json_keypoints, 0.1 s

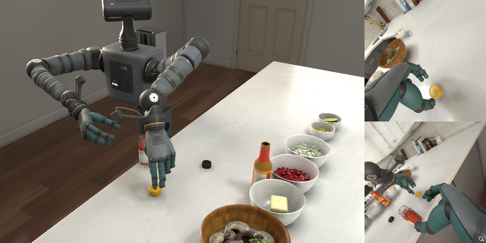R 409 223 102, -39 85 -35, 91 40 -4, 60, tips 15 9 124, 24 84 126, 6 85 125, -10 40 66, -22 39 60. L 480 443 57, 0 0 -100, -65 -76 0, 53, tips 15 -13 124, 24 -81 126, 6 -80 125, -10 -40 66, -21 -39 60. Camera 1147 967 684, -74 -48 -47, -54 84 0
{"right": {"points": [456.1, 120.7, 144.7, 372.6, 206.6, 104.0, 445.9, 239.0, 101.0], "thumb": [15.0, 9.3, 124.5], "index": [23.8, 84.2, 125.6], "middle": [6.3, 84.8, 125.4], "ring": [-10.0, 40.0, 66.3], "little": [-21.6, 39.1, 60.0]}, "left": {"points": [480.0, 442.8, 177.2, 456.6, 415.1, 57.1, 504.3, 470.3, 57.2], "thumb": [15.1, -12.7, 124.3], "index": [23.7, -80.8, 125.6], "middle": [5.8, -80.4, 125.3], "ring": [-9.7, -40.0, 66.1], "little": [-21.5, -39.1, 59.6]}}

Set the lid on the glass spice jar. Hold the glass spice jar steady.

{"right": {"points": [458.1, 139.4, 103.8, 371.3, 227.6, 77.4, 443.8, 262.2, 76.8], "thumb": [15.1, 9.0, 124.5], "index": [23.7, 84.2, 125.6], "middle": [6.3, 85.2, 125.4], "ring": [-10.0, 40.1, 65.5], "little": [-21.4, 39.1, 60.1]}, "left": {"points": [480.1, 442.7, 176.6, 456.6, 415.1, 56.6, 504.5, 470.3, 56.7], "thumb": [15.1, -13.0, 124.3], "index": [23.8, -81.0, 125.6], "middle": [5.8, -80.6, 125.3], "ring": [-9.7, -40.1, 66.8], "little": [-21.3, -39.1, 59.7]}}
